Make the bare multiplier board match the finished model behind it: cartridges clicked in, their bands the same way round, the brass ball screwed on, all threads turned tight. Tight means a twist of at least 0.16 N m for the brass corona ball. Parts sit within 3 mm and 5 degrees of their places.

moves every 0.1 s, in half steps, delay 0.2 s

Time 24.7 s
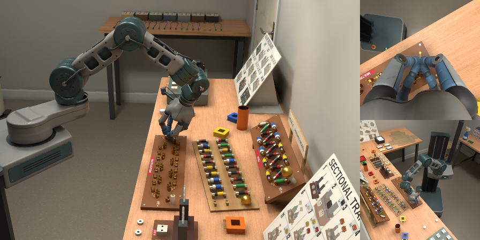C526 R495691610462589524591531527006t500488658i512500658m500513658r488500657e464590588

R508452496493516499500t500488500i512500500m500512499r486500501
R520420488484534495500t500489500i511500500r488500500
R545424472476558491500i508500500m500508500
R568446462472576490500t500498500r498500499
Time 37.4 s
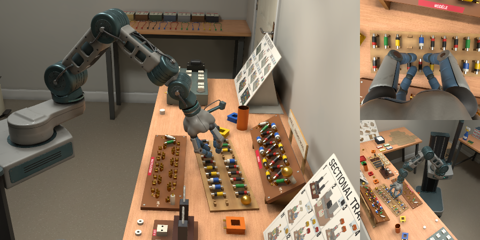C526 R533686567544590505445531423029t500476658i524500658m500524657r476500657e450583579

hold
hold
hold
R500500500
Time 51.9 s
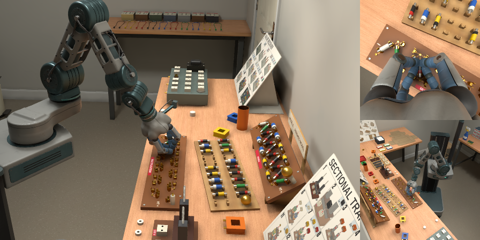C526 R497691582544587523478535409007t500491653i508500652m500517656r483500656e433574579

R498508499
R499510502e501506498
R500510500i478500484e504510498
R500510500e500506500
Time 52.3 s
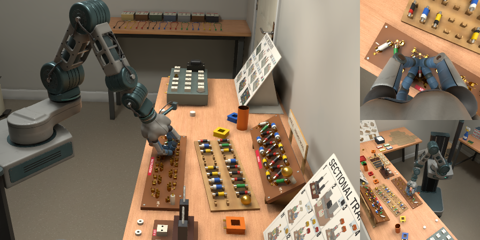C526 R496693582544587523478535409007t500491653i508500652m500517656r483500656e434575578

hold
hold
hold
R500502497t500507496i488500493m500483491r517500491
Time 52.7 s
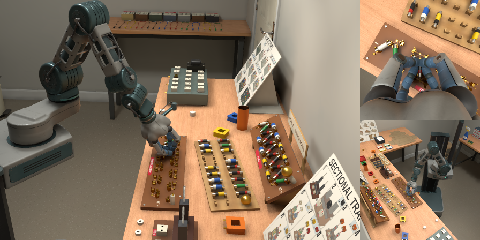C526 R496693582544587523478535409007t500491653i508500652m500517656r483500656e434575578

R500498497t500501500i501500500m500501500r501500500
Rt500498500i502500500m500502500r498500500
R500496500t500496500i504500500m500504500r496500500
R500484500498500506500t500496499
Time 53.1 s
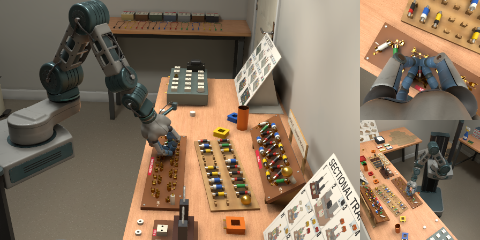C526 R496693582544587523478535409010t500490654i510500653m500518657r482500657e434575578

R500470500495500509500m500502499r498500499
R500476500495500506500t500499500i501500500r499500499
Rt500495502i505500502m500501500r499500500
Rt500493503i508500503m500502501r498500501
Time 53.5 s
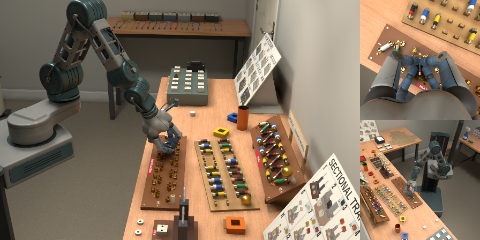C526 R496689582541589521477532408017t500485653i513500652m500521656r478500656e432573581

Rt500498504i503500505m500498502r503500501
Rt500506503i495500504m500491502r510500501
Rt500508502i493500502m500490501
Rt500502499i496500498m500495498r505500498
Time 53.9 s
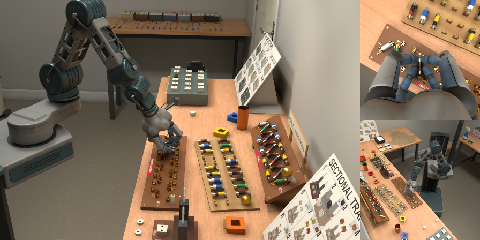C526 R496689582540589520477532408022t500481657i518500656m500522657r478500657e431573582

Rt500511494i484500491m500483491r517500491
Rt500505498i493500497m500493497r506500497
Rt500513494i482500490m500482490r517500491
Rt500507497i490500495m500489495r509500496
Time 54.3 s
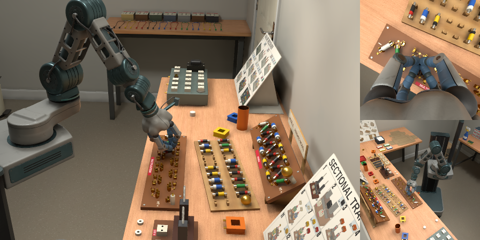C526 R496689582540589520477532408004t500489655i510500655m500511655r489500655e431573582

Rt500501499i498500499m500498499r501500500
Rt500501500i499500500
Rt500501500
Ri498500499
Rt500502499
hold
Rm500497499
R500504500
R500510500i497500499
R502516501
R500518500
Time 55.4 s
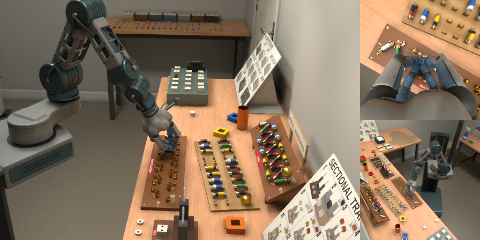C526 R496689582540589521477532408005t500488657i511500656m500512657r489500656e431573582

R500522500
R500524500
R502524501
R503522500500500503500
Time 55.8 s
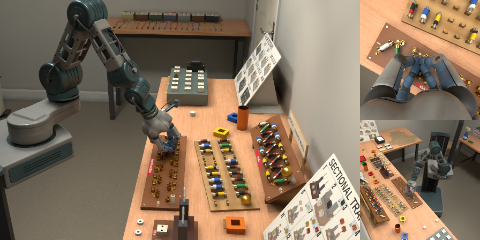C526 R496691582541589521477532408005t500488657i511500657m500512657r489500655e432574581

hold
hold
R502508501
R502492501500502503500
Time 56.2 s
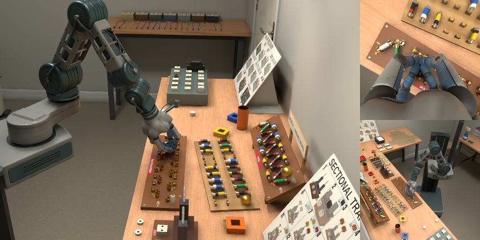C526 R496691582540589521477532408006t500488657i511500657m500513657r489500655e433574581

R502478507502512501500t500499500i501500500m500500499r498500501
R501470511503526502500t500493500i508500500m500507500r492500501
R500478516503544505500t500489501i512500501m500511501r488500502
R502492520505558507500t500490500i511500501m500510501
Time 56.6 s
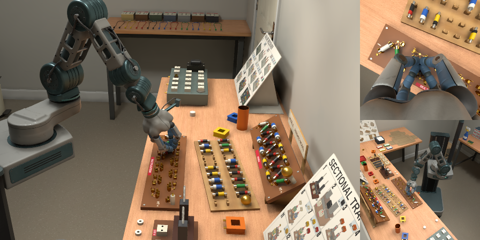C526 R497689582540590520473532409006t500488657i511500657m500513657r488500656e431573583

R502500520512566507500
R504502518518568506500r497500500
R503504515509564505500t500499500
R503506515493560502500
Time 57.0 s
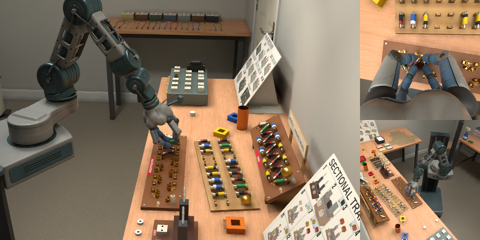C526 R497686586541591509439535428027t500477657i523500658m500523657r477500658e427571590

R502508514482554501500
R501510511478546498500
R502508507482532496500
R502506504491520495500
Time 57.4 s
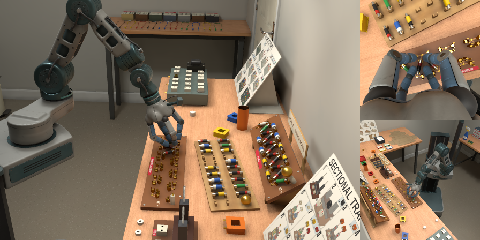C526 R498688589540591490414533461029t500476657i524500658m500524658r476500658e426572599

R500502500497510498500
hold
hold
hold
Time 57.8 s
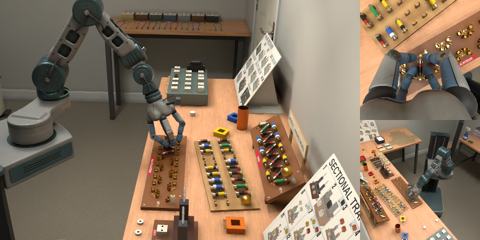C526 R498689589539589476409533474029t500476657i524500658m500524658r476500658e428575606

R500502500
R500504500
R500510500
R500518500
R500522500
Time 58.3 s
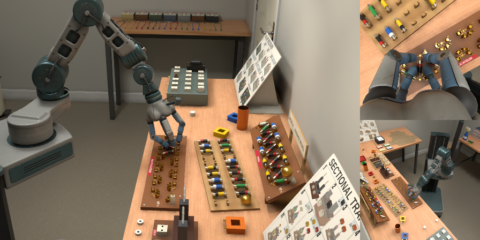C526 R498689589539589476409532474029t500476657i524500658m500524658r476500658e428575606

R500518500
R500510500
hold
hold
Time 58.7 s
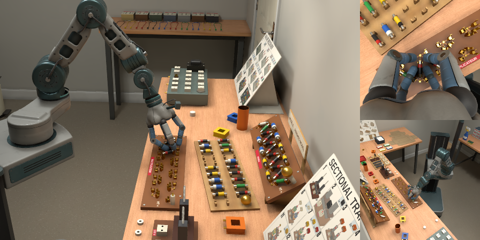C526 R498693589539589476409533474029t500476657i524500658m500524658r477500657e431577606

Rt500504500i494500500m500495500r503500501
hold
Rt500504500i494500500m500495500r503500501
Rt500504500i499500499m500500499r499500500
Rt500504500i499500499m500500499
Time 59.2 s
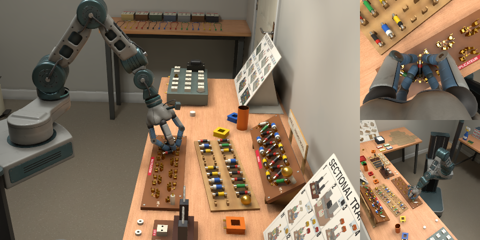C526 R498693589539589476409532474022t500479657i520500658m500521658r480500658e431577606

Rt500504500
Rt500504498i487500495m500488496r511500496
Rt500512492i474500486m500475487r524500487
Rt500520486i462500474m500464476r536500476
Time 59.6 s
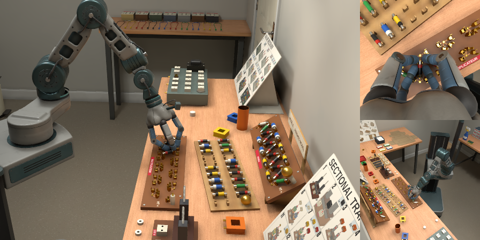C526 R498693589539589476409532474018t500484657i520500658m500521657r480500657e431577606

Rt500519486i460500470m500463473r539500472
Rt500517488i461500471m500465474
Rt500506496i464500473m500467476
Rm500468476
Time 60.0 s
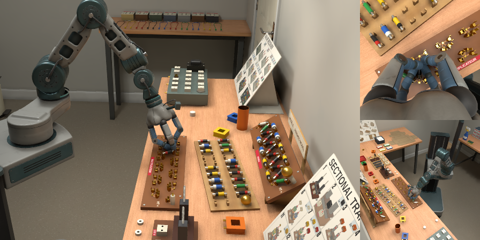C526 R498693588539589475409533474000t500497648i512500655m500514655r481500657e431577606

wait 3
R495498506
R494494508
hold
hold
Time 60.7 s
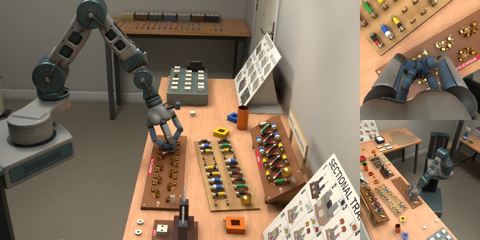C526 R498693588539589475409533475000t500497648i512500655m500513655r481500657e431577606

hold
hold
R496496505
hold
R498496506
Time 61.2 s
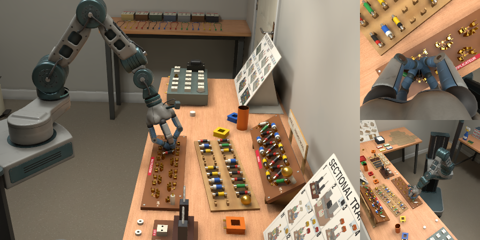C526 R498693589539589475409533475000t500497648i512500655m500513655r481500657e430577606

R499496502i468500476
R499496502
Rr539499472
Ri468500475r539499471
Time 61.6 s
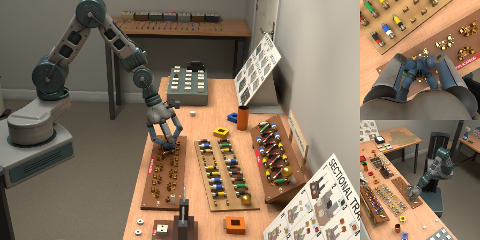C526 R498692589539589475409532474000t500497648i512500655m500513655r481500657e430576606

R499496502r539499471
R499494502m500468477r539499471
Rr539499471
Rr539499471
Rr539499471
Rr539499471
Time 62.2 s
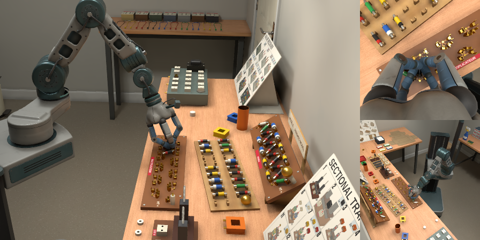C526 R498692589539589475409533474000t500497648i511500655m500513655r481500657e430576606

Rr539499471
R499502502r539499471
R499506502r539499471
R499508502m499468476r539499471
Rt500505497i475500482m499475483r531499480
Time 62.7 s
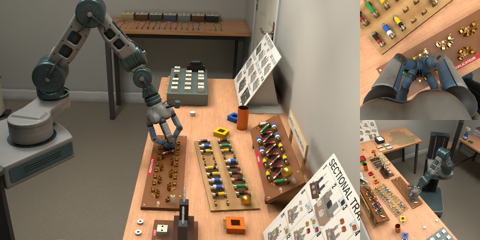C526 R498692589539589475409533474000t500497648i511500655m500513655r481500657e430576606

Rt500502499i491500495m500491495r511500495
Rt500499500i501500500m500501500r499500500
R499502504t500496500i503500500m500503500r497500500
R498498503t500494501i504500500m500504500r495500500
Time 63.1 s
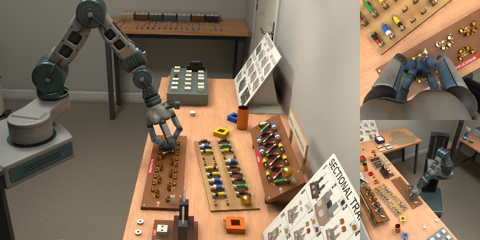C526 R497693589539589475409533474000t500497648i512500655m500514655r481500657e430577606

R492486507t500487506i508500501m500508501r494500500
R491474508t500485507i508500501m500510501r494500499
R493478505t500486507i507500502m500508502r498500500
R498492499t500491504i505500501m500504501
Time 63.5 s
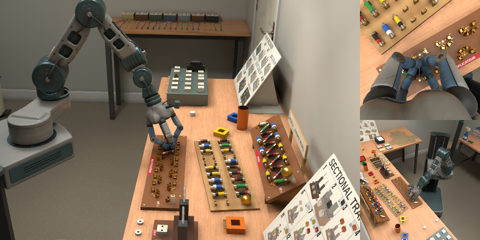C526 R497691590539589476409532474009t500491650i517500656m500519656r476500658e429576606

Rt500495503m500500501
Rt500497501r501500500
Rt500498501
hold
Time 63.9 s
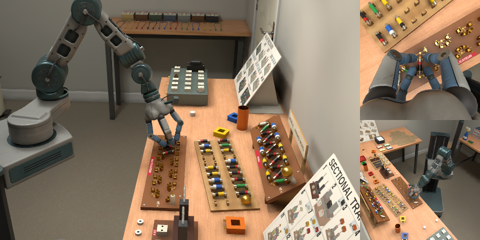C526 R496689590539589476409532474030t500477657i524500657m500526657r474500657e426574606

Rt500511500i488500500m500488500r512500500
Rt500512500
Rt500512500i488500500m500488500r512500500
Rt500504498i494500497m500493497r506500497
Rt500512494i482500490m500481490r518500490
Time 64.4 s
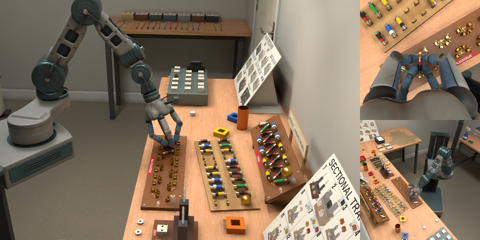C526 R496689590539589476409532474016t500483658i518500658m500518658r481500658e426574606

Rt500505498i493500497m500493497r507500497
R500502500t500507497i489500495m500490495r510500495
R500508500t500501500i498500499m500498499r502500500
R500514500i497500499
